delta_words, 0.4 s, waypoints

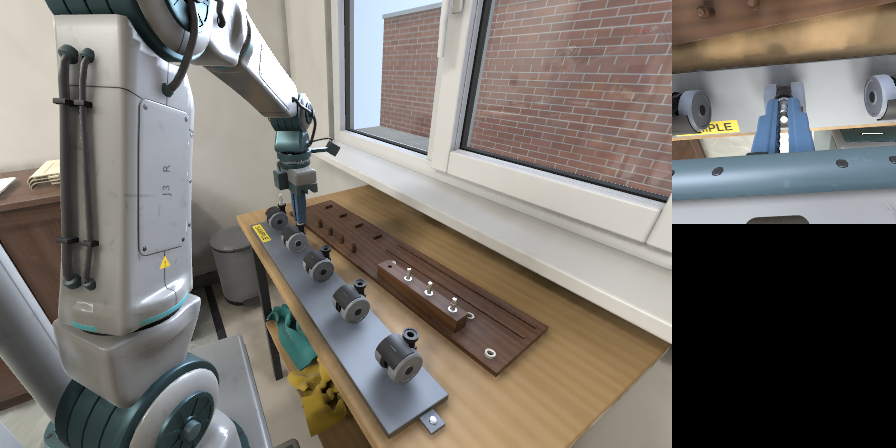R -90 310 623, 0 100 0, 49 0 -87, 7. Camera 407, -1 47 88, 100 3 0

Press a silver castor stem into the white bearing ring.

R left 1 up 4 tipaway 0 close 7
